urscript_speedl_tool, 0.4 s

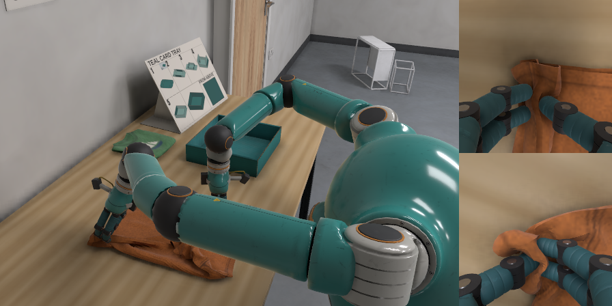R -9 732 970, 1 100 1, 9 1 -100, 0, tips 0 -5 141, 12 8 144, -12 8 144. L -286 715 852, -39 92 -6, 28 18 94, 6, tips 0 12 144, 12 -11 146, -12 -11 146. Base. Camera 1548, 2 48 87, 100 -3 0

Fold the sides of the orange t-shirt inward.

speedl(in_tool([0.000, 0.000, 0.000, 0.00, 0.00, 0.00]), a=5) # right
rq_move(255) # right
set_thumb([0.000, 0.000, 0.000]) # right
set_index([0.000, 0.000, 0.000]) # right
set_middle([0.000, 0.000, 0.000]) # right
speedl(in_tool([0.020, -0.011, -0.041, -0.27, 0.00, -0.10]), a=5) # left
rq_move(220) # left
set_thumb([0.000, 0.006, 0.000]) # left
set_index([0.000, -0.007, 0.001]) # left
set_middle([0.000, -0.005, 0.000]) # left
set_base([0.000, 0.000, 0.000])
